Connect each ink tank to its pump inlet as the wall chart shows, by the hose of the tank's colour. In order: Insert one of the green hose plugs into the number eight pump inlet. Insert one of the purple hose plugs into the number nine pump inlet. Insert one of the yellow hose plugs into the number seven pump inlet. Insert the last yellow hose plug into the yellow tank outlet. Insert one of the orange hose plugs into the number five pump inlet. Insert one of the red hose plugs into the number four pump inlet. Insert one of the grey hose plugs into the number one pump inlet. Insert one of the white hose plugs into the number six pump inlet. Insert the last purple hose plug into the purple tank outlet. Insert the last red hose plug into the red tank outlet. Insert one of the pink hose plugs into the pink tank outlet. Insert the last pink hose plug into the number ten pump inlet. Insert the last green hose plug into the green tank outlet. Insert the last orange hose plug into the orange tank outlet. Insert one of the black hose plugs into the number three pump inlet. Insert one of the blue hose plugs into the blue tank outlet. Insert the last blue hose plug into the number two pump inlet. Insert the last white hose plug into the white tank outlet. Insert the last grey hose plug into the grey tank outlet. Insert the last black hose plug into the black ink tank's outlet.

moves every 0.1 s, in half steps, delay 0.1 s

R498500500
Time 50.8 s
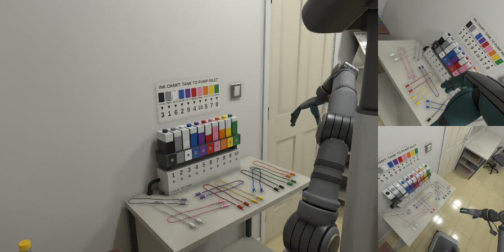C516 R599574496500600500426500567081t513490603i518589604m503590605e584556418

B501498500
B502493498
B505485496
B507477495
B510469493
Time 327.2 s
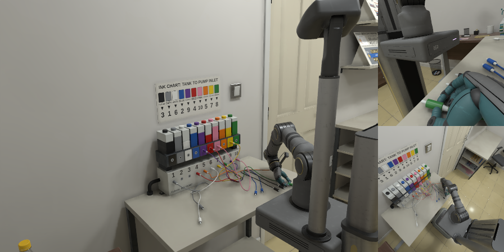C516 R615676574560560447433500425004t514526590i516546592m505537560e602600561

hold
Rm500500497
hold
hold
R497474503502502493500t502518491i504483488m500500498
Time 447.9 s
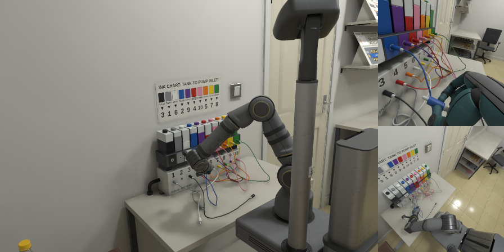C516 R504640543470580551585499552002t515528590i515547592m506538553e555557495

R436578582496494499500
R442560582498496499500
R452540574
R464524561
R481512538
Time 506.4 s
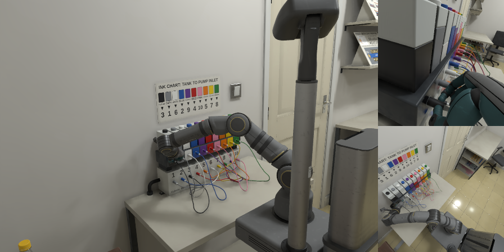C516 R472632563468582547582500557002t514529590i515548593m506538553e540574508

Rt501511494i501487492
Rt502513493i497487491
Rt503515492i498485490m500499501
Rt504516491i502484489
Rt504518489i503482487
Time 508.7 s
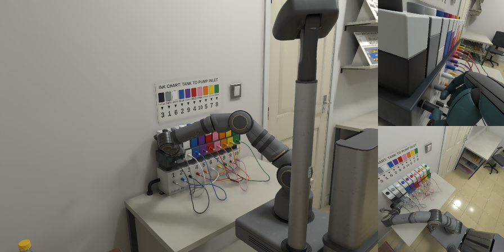C516 R473627561468582547582500557011t514523590i514556592m506536562e542570506

R580434389
R584440382
R587444379
R586448382
R582454389
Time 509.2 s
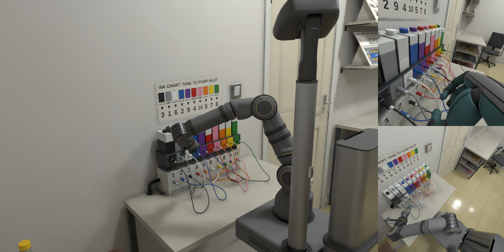C516 R490612537467582547582500557011t514523590i514556592m506536563e560553493

R571460404
R557468422
R542476444
R523488469
hold
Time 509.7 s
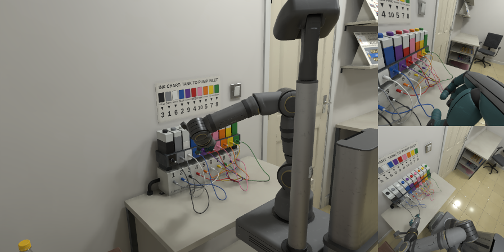C516 R504604517467582547582500557011t514523590i514556592m506536563e576548480

hold
hold
hold
hold
hold
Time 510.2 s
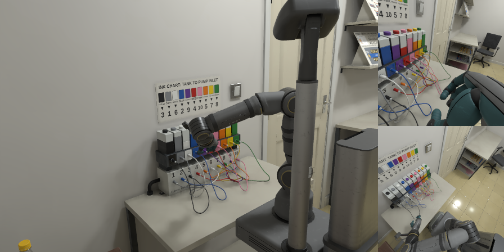C516 R506603515468582547582500557011t514523590i514556592m506536563e577548479

hold
hold
hold
hold
hold
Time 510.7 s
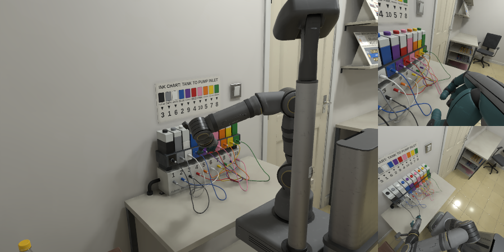C516 R506603515468582547583500557011t514523590i514556592m506536563e577548479

done
